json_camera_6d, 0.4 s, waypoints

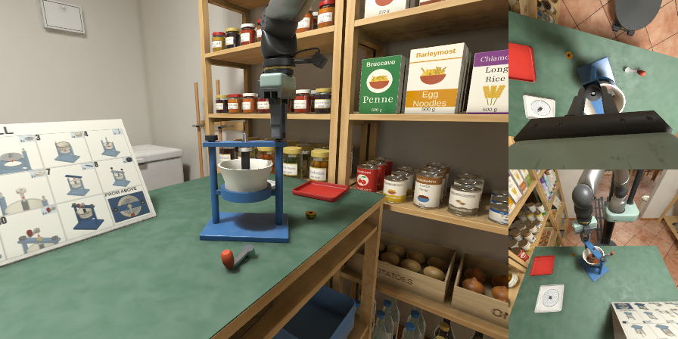R 56 -83 610, 2 97 23, -38 22 -90, 29. Base. Camera 292, -2 -97 -22
{"arm": {"position": [0.056, -0.083, 0.610], "rotation": [0.923, 0.068, -0.378, -0.383, 0.217, -0.898], "gripper": 0.029}, "base": [0.000, 0.000, 0.000]}

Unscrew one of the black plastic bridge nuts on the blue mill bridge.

{"arm": {"position": [0.056, -0.083, 0.610], "rotation": [0.891, -0.121, 0.438, 0.454, 0.189, -0.871], "gripper": 0.000}, "base": [0.000, 0.000, 0.000]}
